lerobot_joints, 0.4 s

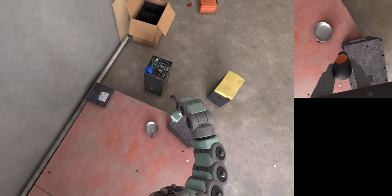R joints 24 1 30 26 62 -33 -33, 387 -281 396, 0 0 -100, 36 -93 0, 34. Torso joints 93. Base. Head -26 69. Camera 270 -24 1287, 33 -16 -93, -43 -90 0
{"j1.pos": 24.1, "j2.pos": 0.8, "j3.pos": 30.5, "j4.pos": 25.8, "j5.pos": 62.1, "j6.pos": -32.9, "j7.pos": -33.5, "grip.pos": 31, "t1.pos": 93.5, "forward.pos": 0.0, "left.pos": 0.0, "turn_left.pos": 0.0, "pan.pos": -25.7, "tilt.pos": 68.7}

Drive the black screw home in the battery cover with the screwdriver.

{"j1.pos": 24.4, "j2.pos": 1.0, "j3.pos": 29.7, "j4.pos": 25.7, "j5.pos": 60.7, "j6.pos": -33.1, "j7.pos": -61.6, "grip.pos": 22, "t1.pos": 95.0, "forward.pos": 0.1, "left.pos": 0.1, "turn_left.pos": 0.0, "pan.pos": -25.7, "tilt.pos": 68.7}
